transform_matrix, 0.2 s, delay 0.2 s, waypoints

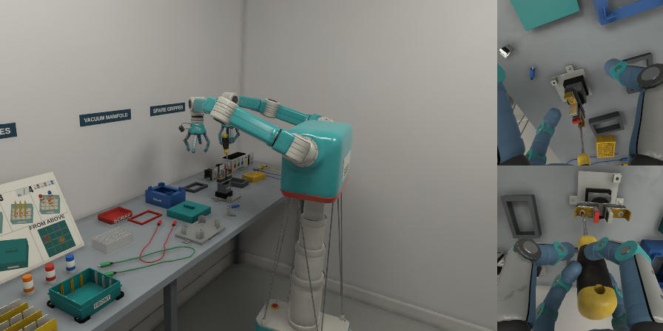R 470 -27 1143, -1 -2 -100, 75 66 -2, 43, tips 0 -16 120, 15 0 120, 0 40 126, -7 0 116. L 553 156 1128, 0 1 -100, 94 35 0, 64, tips 0 39 123, 96 0 109, 0 -39 123, -96 0 109. Base. Camera -329 1670 1549, 36 -89 -27, -92 -39 4
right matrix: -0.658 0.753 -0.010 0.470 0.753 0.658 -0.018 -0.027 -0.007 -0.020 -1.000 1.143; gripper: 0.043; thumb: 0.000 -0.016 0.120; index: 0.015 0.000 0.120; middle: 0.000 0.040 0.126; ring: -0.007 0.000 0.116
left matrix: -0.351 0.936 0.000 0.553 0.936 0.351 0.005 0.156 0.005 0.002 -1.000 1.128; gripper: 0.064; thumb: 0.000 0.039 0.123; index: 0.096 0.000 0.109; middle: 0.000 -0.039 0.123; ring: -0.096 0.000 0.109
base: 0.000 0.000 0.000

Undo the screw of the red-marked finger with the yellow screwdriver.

right matrix: -0.655 0.756 -0.012 0.470 0.756 0.655 -0.022 -0.027 -0.008 -0.023 -1.000 1.141; gripper: 0.018; thumb: 0.000 -0.004 0.113; index: -0.003 0.000 0.109; middle: 0.000 -0.009 0.103; ring: 0.003 0.000 0.110
left matrix: -0.353 0.936 0.005 0.553 0.936 0.353 0.000 0.155 -0.002 0.004 -1.000 1.128; index: 0.095 0.000 0.110; middle: 0.000 -0.039 0.124
